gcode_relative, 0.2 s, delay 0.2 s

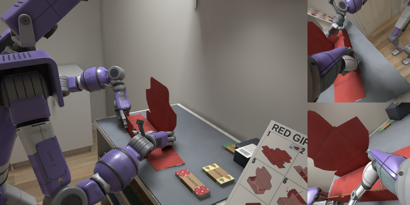R 522 -67 881, 18 95 -26, 96 -23 -17, 96, tips 14 -37 106, 22 131 107, 4 130 109, -13 131 105. L 472 163 847, 1 14 -99, 3 99 14, 0, tips 32 -83 87, 18 -132 107, 5 -39 62, -10 -37 58. Base. Camera 41 -938 1411, 45 81 -37, 88 -48 2

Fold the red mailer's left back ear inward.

T1 M100 (ring) 0.2 1.2 -0.2
T2 G91 G1 X19.4 Y29.5 Z13.3 A0.2 B-0.2 C6.2 S0.0
T2 M100 (index) 4.4 -3.1 -5.5
T2 M100 (ring) 0.3 2.2 1.2
